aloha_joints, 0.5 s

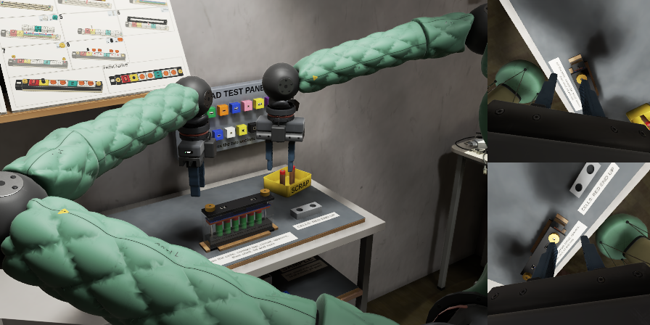R joints 130 37 -121 109 -62 76 113, 711 -127 193, 0 1 -100, -79 -61 -1, 40. L joints 111 36 -97 103 106 -91 -72, 751 92 193, 1 0 -100, 68 -74 1, 38. Torso joints 476. Camera -71 626 656, 72 -58 -39, -64 -77 -3
[1.929, 0.634, -1.688, 1.793, 1.857, -1.592, -1.252, 0.34, 2.273, 0.639, -2.106, 1.907, -1.076, 1.328, 1.973, 0.36, 0.476]

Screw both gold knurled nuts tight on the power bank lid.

[1.948, 0.683, -1.671, 1.808, 1.875, -1.631, -1.280, 0.63, 2.321, 0.689, -2.114, 1.940, -1.056, 1.362, 1.954, 0.63, 0.476]
